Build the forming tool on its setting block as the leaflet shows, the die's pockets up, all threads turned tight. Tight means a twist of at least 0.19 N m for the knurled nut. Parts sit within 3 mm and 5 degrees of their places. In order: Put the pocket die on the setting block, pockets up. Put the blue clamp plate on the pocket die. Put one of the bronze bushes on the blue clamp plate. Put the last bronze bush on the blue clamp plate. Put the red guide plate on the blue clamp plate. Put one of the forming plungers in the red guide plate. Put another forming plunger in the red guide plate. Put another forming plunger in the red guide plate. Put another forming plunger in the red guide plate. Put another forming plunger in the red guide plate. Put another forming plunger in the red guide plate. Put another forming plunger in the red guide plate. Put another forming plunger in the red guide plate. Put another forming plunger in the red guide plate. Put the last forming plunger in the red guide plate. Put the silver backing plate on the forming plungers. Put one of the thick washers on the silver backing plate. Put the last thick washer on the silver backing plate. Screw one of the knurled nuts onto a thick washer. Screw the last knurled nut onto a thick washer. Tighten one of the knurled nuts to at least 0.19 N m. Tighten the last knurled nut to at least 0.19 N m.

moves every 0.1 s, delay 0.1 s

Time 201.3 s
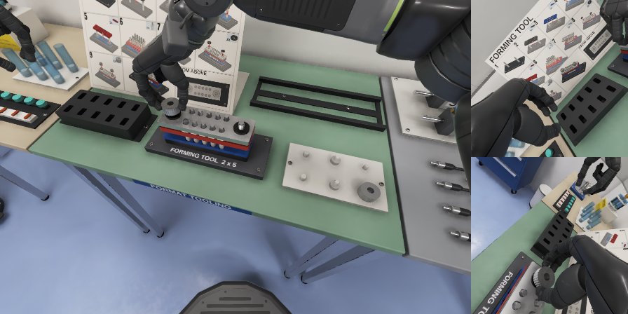C555 R469571333500600499402501520029t515520625i524564625m506564625r490542556l478542551e566527303 L404554342504600506447508416018t515470625i524437626m506437625r490460566l479461560e370538251

hold
hold
R501499499501500500500
R501498499
R501499499
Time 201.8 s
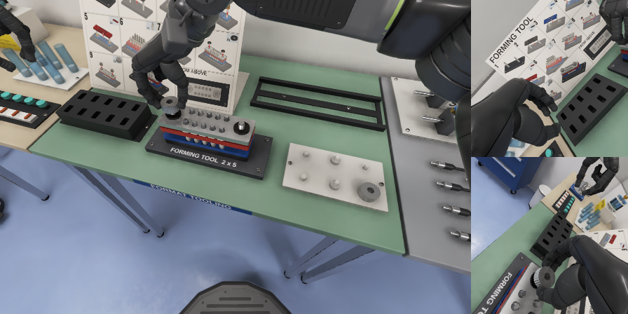C555 R469571333500600500402500520029t515521624i524564625m506564625r490543556l478542551e566527303 L404554342504600506447508416018t515470625i524437626m506437625r490460566l479461560e370538251

R500501499
R500502499
R501503499
R501498499
hold
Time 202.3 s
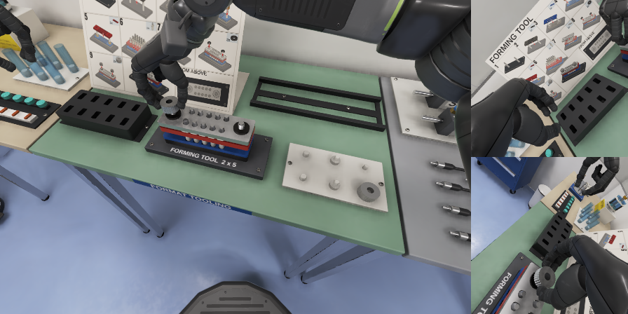C555 R469571333500600501402500520028t514521624i524564625m506565625r490543556l478542551e566527303 L404554343504600507447508416018t515470625i524437626m506437625r490460566l479461560e369538251

hold
hold
hold
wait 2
R502498498
R503498498
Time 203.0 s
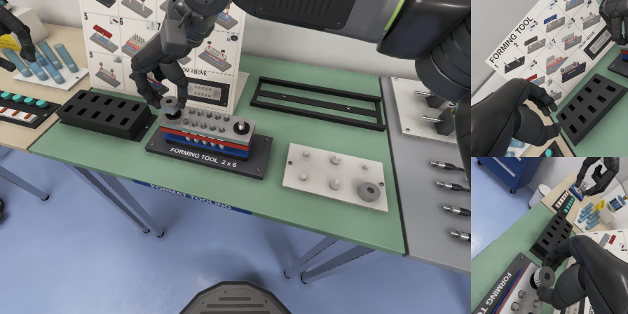C555 R469571333500600500402500520029t514521624i524564625m506565625r490543556l478542551e566527303 L404554342504600507447508416018t515470625i524437626m506437625r490460566l479461560e370538251

R503500498
R502501499
R501503499t502515497i498492498
R501502500
R501502499
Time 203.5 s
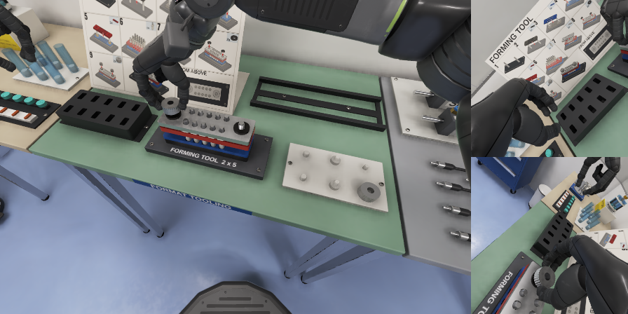C555 R469572333500600500402500520029t515521624i524564625m506565625r490543556l478542551e567528303 L404554342504600507447508416018t515470625i524437626m506437625r490460566l479461560e370538251

R501503499
R501499499
hold
hold
hold
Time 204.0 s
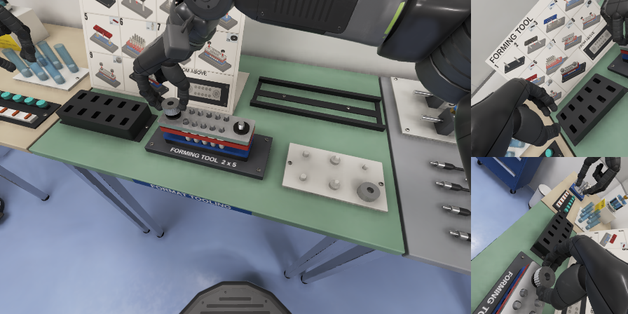C555 R469572333500600500402500520029t515521624i523564625m506564625r490543556l478542551e567528303 L404555343504600506447508416018t515470625i524437626m506437625r490460566l479461560e370538251

hold
hold
R501499499500518500500e500477493
R501499500500536500500
R502498500501547500500
R501499500500549501500e479452478
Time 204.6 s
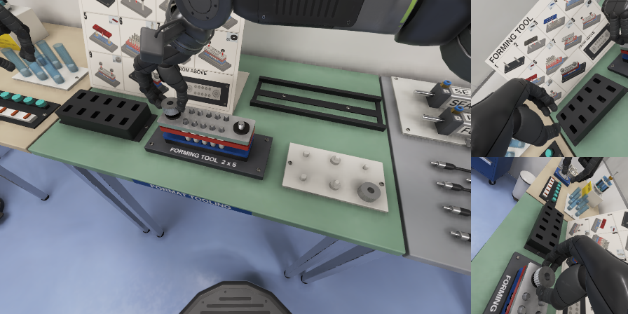C555 R470571333501600500415500553029t515521624i523564625m506564625r490543556l478542551e566516299 L404554342504600507447508416018t515470625i524437626m506437625r490460566l479461560e369538251

R501499500500550501500
R502499500500553501500
R502499500500558500500e455483487
R502499500500563500500e453508501
R502499500500564501500e454529512
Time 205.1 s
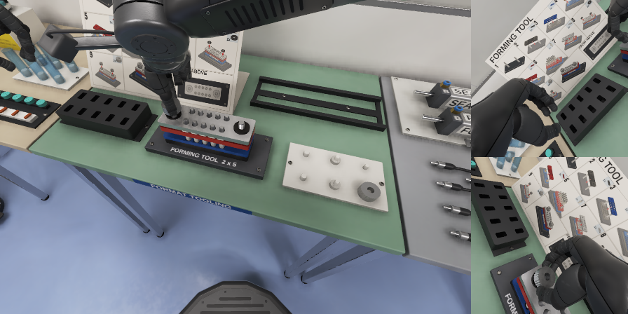C555 R470572334500600500488500599029t515521624i523564625m506564625r490543556l478542551e549504292 L404554343504600507447508416018t515470625i524437626m506437625r490460566l479461560e370538252

R502499500500565501500e452546517
R502498499500563501500e451544510
R502499498500545500500
R501499498500523500500
R501498498
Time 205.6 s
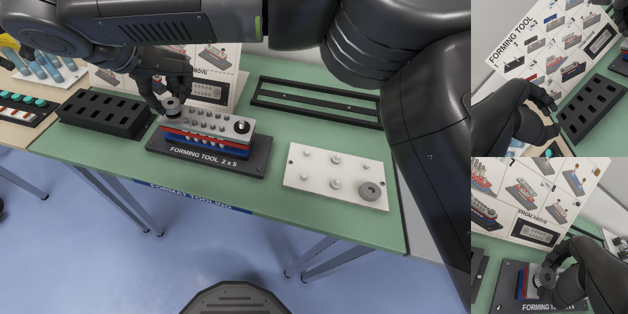C555 R471571333500600501565499576029t513521624i523563625m506565625r490543556l478542551e532517295 L404554342504600506447508416018t515470625i524437626m506437625r490460566l479461560e370538251

hold
hold
R502500499t502510499i500496499m500496499
R503501500499500501500t500502500i500499500m500499500
R505501502t500499500i500501500m500501500
R506501506499500500500t500499500i499502500m500502500
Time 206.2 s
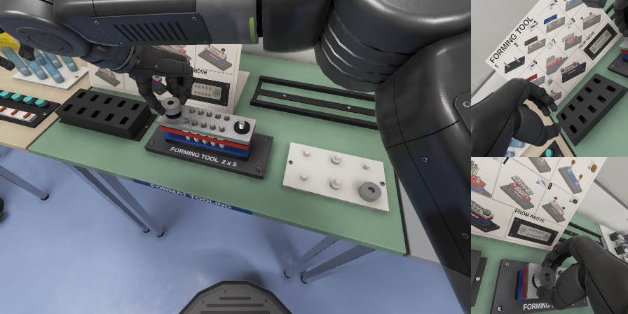C555 R471571334499600500565500576030t514519624i524564626m506565625r490543556l478542551e532518296 L404554342504600507447508416018t515470625i524437626m506437625r490460566l479461560e370538251

R504500513t500499500i500503500m500503500e498511504
R503500520t500500499i500503500m500503500e497516505
R506501524t501500499i500510500m500510500r500499502l500499502
R512500524t503498500i500516500m500515500r500499504l501497503
R516499521t502496500i500519500m500519500r500497505l501498505
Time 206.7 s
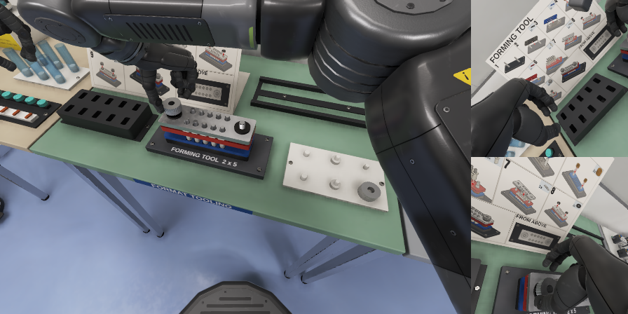C555 R472572341500600499565501576052t515505624i523571626m506572625r490542557l478541552e533523298 L404554343504600506447508416018t515470625i524437626m506437625r490460566l479461560e370538252

R519499515t499495500i500515500m500514500r500499506l500499503
R519499507t496496500l500500502
R520499501r500501503l500500502
R518500493t491501500r500500502
R516500488t489502500r500500502l501500502
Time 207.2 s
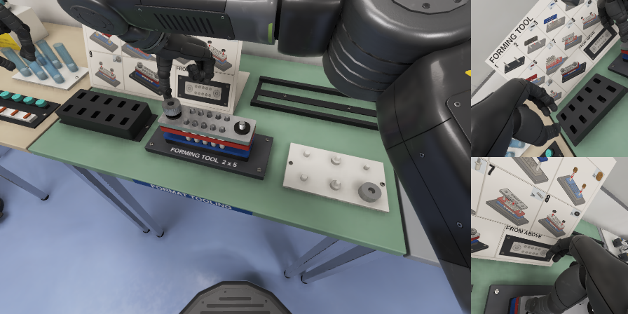C555 R480572346499600500566500575076t525498624i523589626m506589625r490541564l478539557e539522299 L404554342504600506447508416018t515470625i524437626m506437625r490460566l479461560e370538251

R510500482t487499500
R503500479t485495499r500500501l501500502
R494500480t488492499
R488500483t493490498l500500501e488498497
R484500490t499490498e484498495
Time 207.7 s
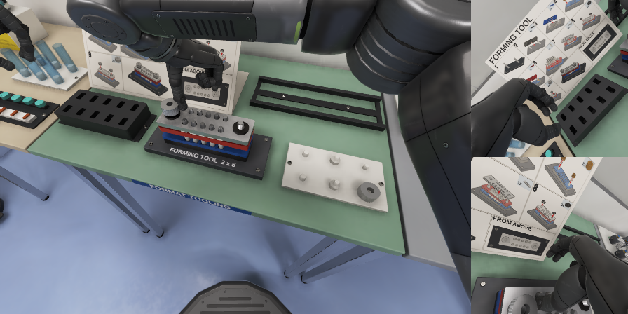C555 R481572339500600500566500575070t507505625i523589626m506589625r490540566l479539559e541521300 L404554342504600507447508416018t515470625i524437626m506437625r490460566l479461560e369538251

R484499497t503493499
R486500504t506496500
R489499510t507499501
R494499514t509502501
R499499517t511504502
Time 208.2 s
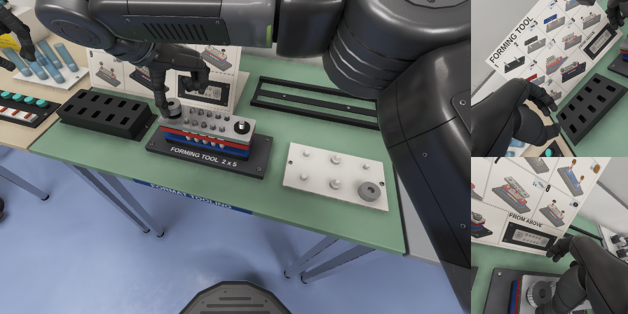C555 R474573340500600499565501576081t507493623i523589626m506589625r490540566l479539559e534522299 L404554343504600507447508416018t515470625i524437626m506437625r490460566l479461560e370538252

R507499517t509507502
R514500515t505509501
R519499508t501511501
R520499502t498511501
R518499494t495509501
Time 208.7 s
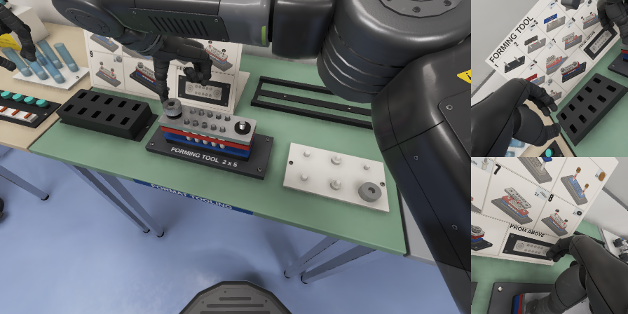C555 R478573346500600500566501576075t523499624i523589626m506589625r490540566l479539559e538523299 L404554342504600506447508416018t515470625i524437626m506437625r490460566l479461560e370538251

R515500488t493505500
R510500483t491502500
R504500480t490498500
R496500481t491494500e496497498
R489500483t494490499e489498497
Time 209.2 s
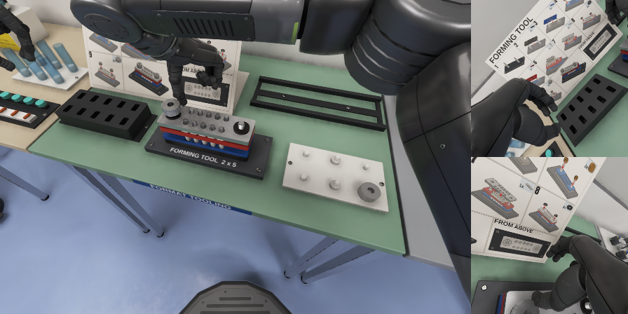C555 R482573341500600500566500575063t515512625i523589626m506589625r490540566l479539559e542522300 L404554342504600507447508416018t515470625i524437626m506437625r490460566l479461560e369538251

R484500489t498487499e483500496
R482500495t502486499e481503496
R483500503t506487499e480504496
R487499510t510492500e482504497
R493499515t512498501e487504497
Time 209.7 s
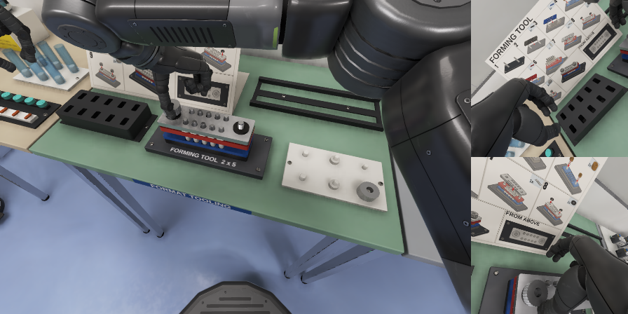C555 R475573339500600499565500576078t505496623i523589626m506589625r490540566l479539559e535522299 L404554343504600506447508416018t515470625i524437626m506437625r490460566l479461560e370538252

R500499517t512501501
R508500517t509505501
R514499514t505507501
R518499508t501507501
R518499501t497507501
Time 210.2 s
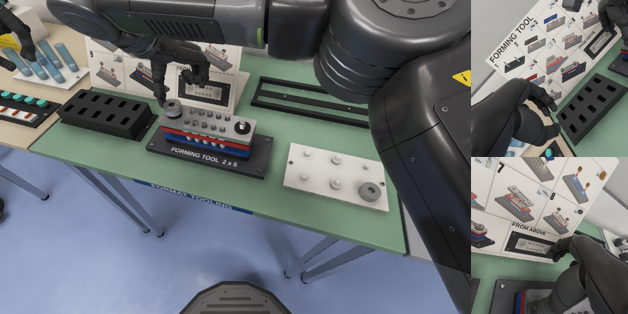C555 R477573346500600500565501576078t522496624i523589626m506589625r490540566l479539559e536523299 L404554343504600506447508416018t515470625i524437626m506437625r490460566l479461560e370538251

R513499497
R507499497t493503500
Rt491501500
Rt490499500
Rt490498500
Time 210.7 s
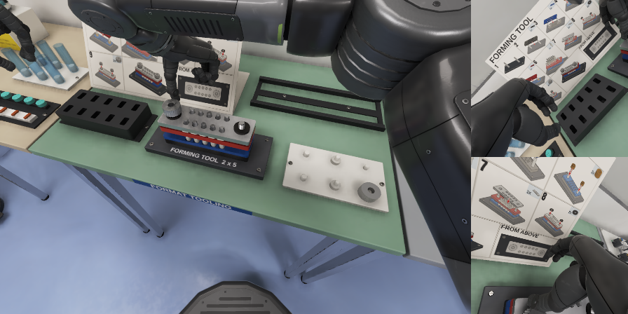C555 R480573346500600500566500575070t521504625i523589626m506589625r490540566l479539559e539523300 L404554342504600507447508416018t515470625i524437626m506437625r490460566l479461560e370538251

Rt491497499
Rt492496499
Rt493495499
Rt494493499
Rt495493498
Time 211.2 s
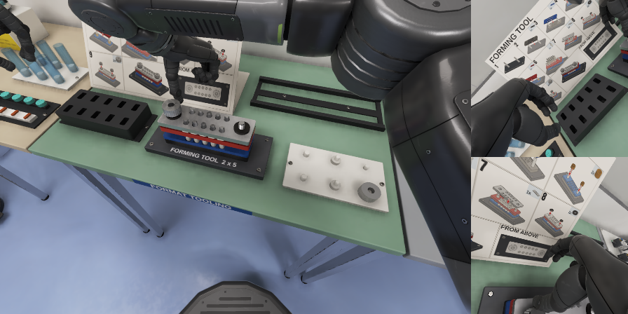C555 R480573346500600500566500575069t514505625i523589626m506589625r490540566l479539559e539523300 L404554342504600506447508416018t515470625i524437626m506437625r490460566l479461560e370538251

Rt496492498
R501499496t496491498
R504500492
R508500487t497489499
R507500482
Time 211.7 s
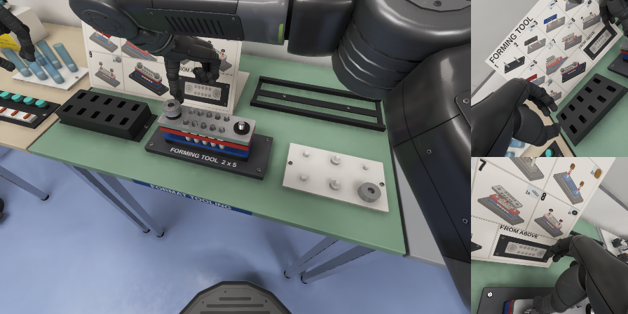C555 R481573346500600500566500575069t513505624i523589626m506589625r490540566l479539559e541522300 L404554342504600506447508416018t515470625i524437626m506437625r490460566l479461560e370538251

R502500479t498488498
R494499480t499487498
R488499483t502488498
R484500489t505490499
R483500496t507494499e481501495
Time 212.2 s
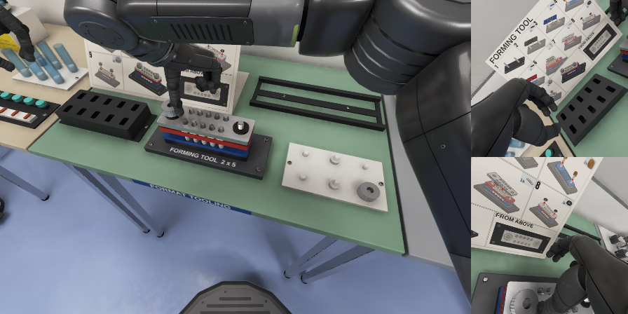C555 R480573338500600500565500576079t508495623i523589626m506589625r490540566l479539559e540522300 L404554342504600507447508416018t515470625i524437626m506437625r490460566l479461560e369538251

R485500503t508499500e481501495
R489499509t506503501
R494499513t504505501
R499499515t503507501
R506499515t501507501
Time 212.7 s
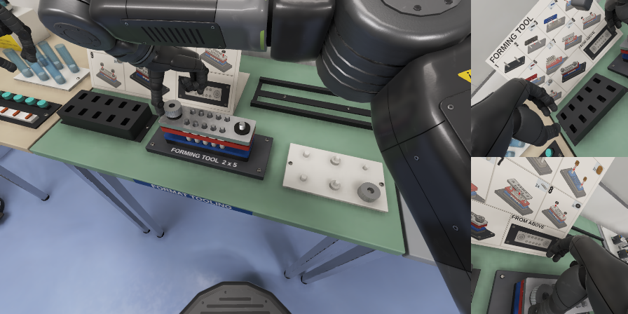C555 R474574342500600499565501576081t517493623i523589626m506589625r490540566l479539559e533524299 L404555343504600507447508416018t515470625i524437626m506437625r490460566l479461560e370538252

R512499513t500508501
R517499508t497508501
R519499502t495508501
R519499494t493507500
R517499488t490504500
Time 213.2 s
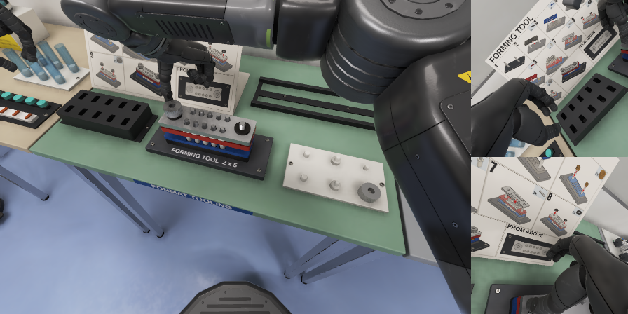C555 R479574346500600500566500575072t523503625i523589626m506589625r490540566l479539559e539523300 L404555343504600506447508416018t515470625i524437626m506437625r490460566l479461560e370538251

R510499483t490500500
R503500480t491497499
R496500481t493494499e497497499
R490500483t496491499e491496496
R485499489t500489499
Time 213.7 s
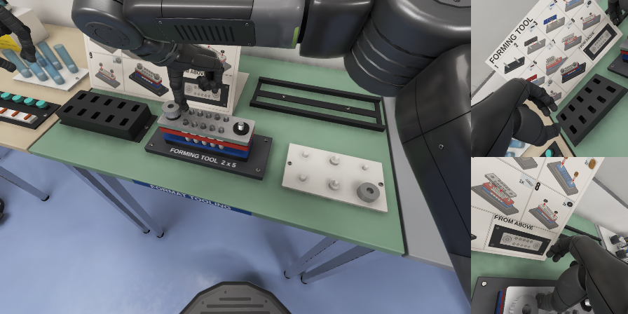C555 R482574340500600500566500575065t509509624i523589626m506589625r490540566l479539559e541522300 L404555342504600507447508416018t515470625i524437626m506437625r490460566l479461560e369538251

R482499494t504488500
R483499502t507490500
R486499509t510494501
R492499514t512499501
R499499517t512503501
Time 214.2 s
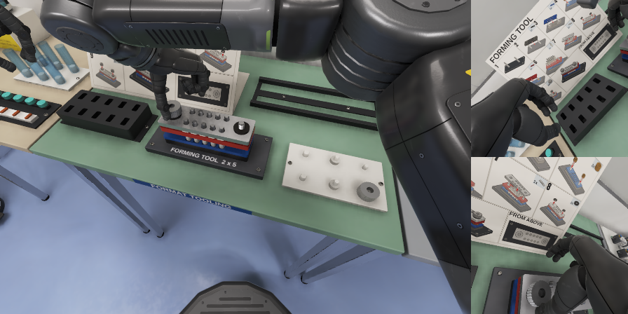C555 R474574340500600499565500576082t509493623i523589626m506589625r490540566l479539559e534523299 L404555343504600507447508416018t515470625i524437626m506437625r490460566l479461560e370538252

R507499516t509506501
R513499514t505508501
R517499508t501508501
R518499501t498507501
R517499493t495505501
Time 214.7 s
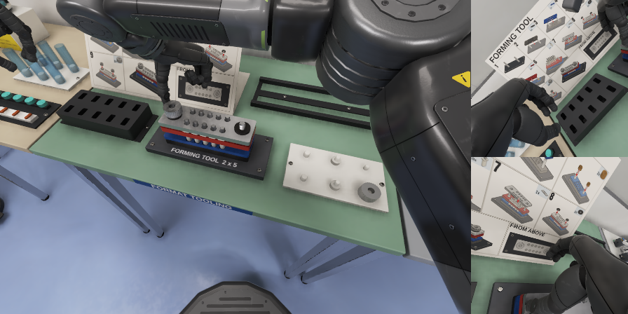C555 R478574346500600500566500576074t523500624i523589626m506589625r490540566l479539559e537524300 L404555343504600506447508416018t515470625i524437626m506437625r490460566l479461560e370538251

R515499488t493502500
R510499483t492500500
R504499480t490496499
R500494479t490493499e501493497
R499488480t492489499e501490496
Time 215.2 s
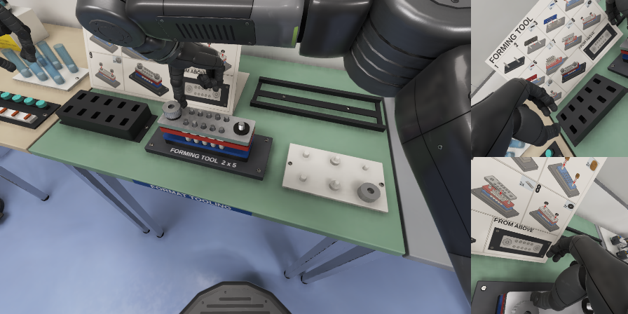C555 R483574341500600500566500575064t516510625i523589626m506589625r490540566l479539559e543522300 L404554342504600506447508416018t515470625i524437626m506437625r490460566l479461560e369538251

R499487485t496487499e499490496
Rt500494499
Rt503501500
Rt504505501
hold
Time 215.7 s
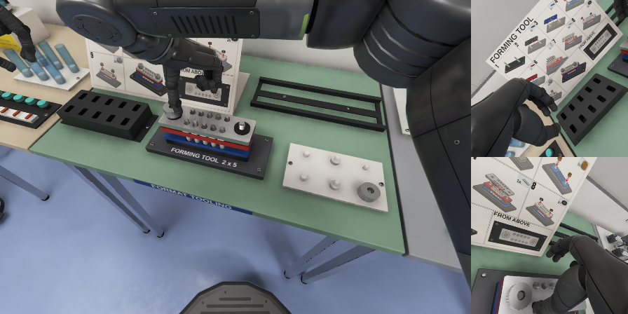C555 R482571337500600500565500576075t513500624i523589626m506589625r490540566l479539559e543519300 L404555343504600507447508416018t515470625i524437626m506437625r490460566l479461560e370538252

R505496497500497500500t502505500i501496500m500495500
R513490492500491500500t501509500i501491500
R522487488500486501500t500510500i500496500m500495500e533487499
R531490485500482501500t500504500i500496500m500495500e545481495
R535496483500480500500t500503500i500497500e550485494
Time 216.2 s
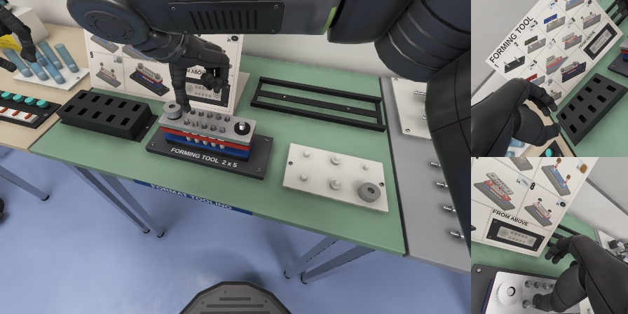C555 R488568335499600500555501583058t515511625i524583626m506584625r490540566l479539559e555515299 L404555343504600506447508416018t515470625i524437626m506437625r490460566l479461560e370538251

R537499481500480500500i500497500m500498500e553491493
R536500481500480500500t500500499i500499500m500499500
R537500482500480500500t500501500i500499500m500498500
R537500482500479500500t500507499i500496499m500496499r500500498l500500499
R537500482499480500500t500501500i500500499m500500499r500499500l501500500
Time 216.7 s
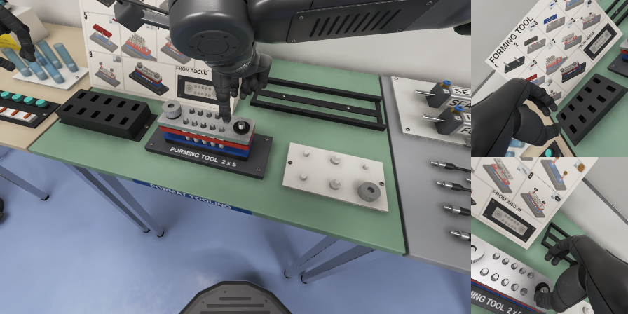C555 R505567326499600500525500597053t515512624i524580626m506580625r490540566l479539559e581514295 L404554342504600506447508416018t515470625i524437626m506437625r490460566l479461560e370538251

R536500481499480500500i500501500m500501500r500500501
R536501482500480500500r500500501l500500501
R536502482500480500500
R537503482500480500500
R536505482500480500500
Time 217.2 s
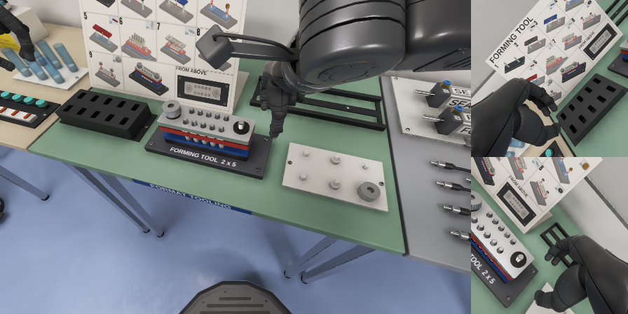C555 R521568318499600500491500600052t515513624i524580625m506580625r490540566l478539560e606521284 L404554342504600507447508416018t515470625i524437626m506437625r490460566l479461560e369538251

R536507482500480500500
R535509482500480500500
R535511482500479500500
R535512482500479500500
R535513483500479500500
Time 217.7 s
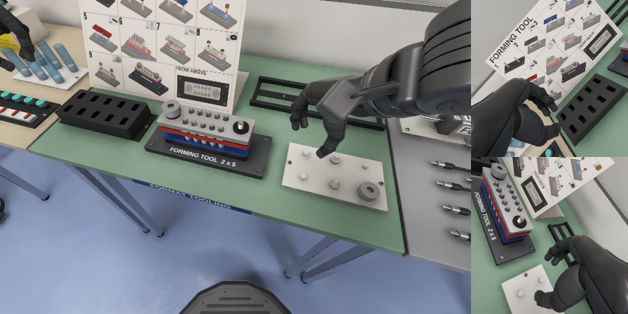C555 R537573310499600500459500591052t515513624i524580625m506580625r490540566l478539560e627534266 L403554343504600507447508416018t515470625i524437626m506437625r490460566l479461560e369538251

R535514483500480500500
R534514483500480500500
R534514483500479500500
R534514483500479500500
R532515484500480500500
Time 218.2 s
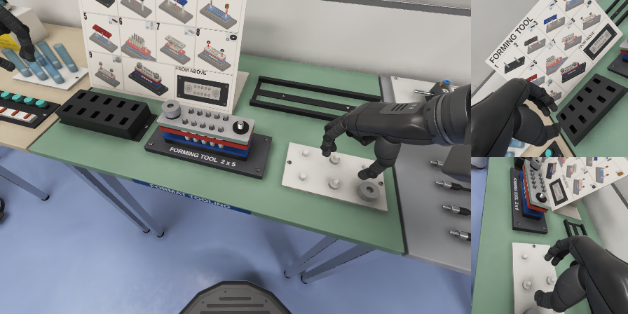C555 R553580302499600500431500572052t515513624i524580625m506580625r490540566l478539560e637546242 L403554343504600507447508416018t515470625i524437626m506437625r490460566l479461560e369538252

R530516485500481500500
R524518488500484499500
R515519492500489499500
R507516496500494499500
R502509498500497500500
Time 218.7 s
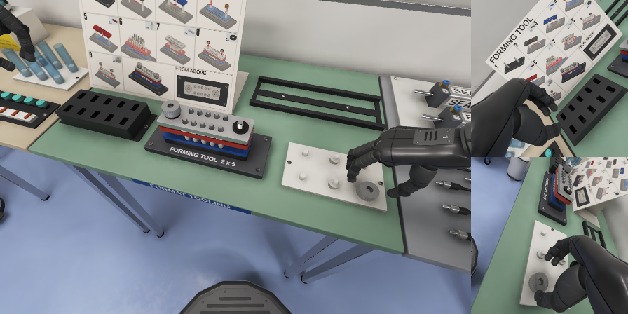C555 R564588296500600500415500553052t515513624i524580625m506580625r490540566l478539560e639550230 L403554343504600507447508416018t515470625i524437626m506437625r490460566l479461560e369538252

hold
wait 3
R500499500
hold
hold
R500504502t500505500i500495500m500495500
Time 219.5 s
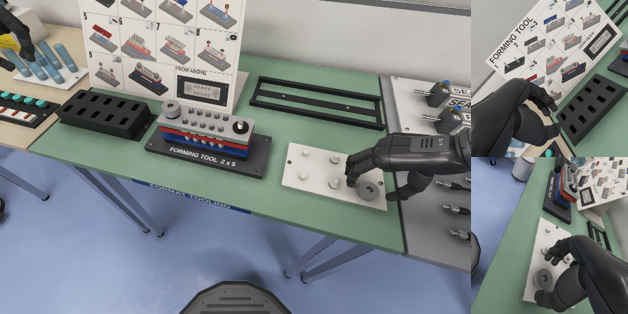C555 R565590296500600500414500552052t515513624i524580625m506580625r490540566l478539560e639550230 L403554343504600507447508416018t515470625i524437626m506437625r490460566l479461560e369538252

R501508503i500498500m500498500
R501510503t500502500i500498500m500498500
R501507501t500502500i500498500m500499500
R501504500t500507499i499495499m500496499r500500498l501500498
Rt500501500i500499500m500499500r500500499l501500500
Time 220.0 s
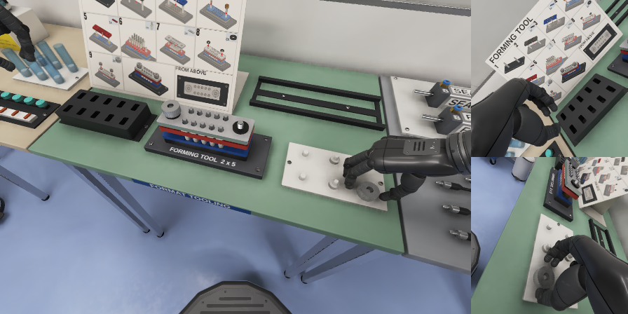C555 R565593297500600500414500552042t515519624i524576625m506576625r490540566l478539559e639550230 L403554343504600507447508416018t515470625i524437626m506437625r490460566l479461560e369538252

Rt500506499i500497499m500496499r500500499l501500499
Rt500497501i500501501m500501501r500500501l500500501
Ri500501500
Rt500498501i500496501m500496501
Ri500495500m500495500
Ri500495500m500494500
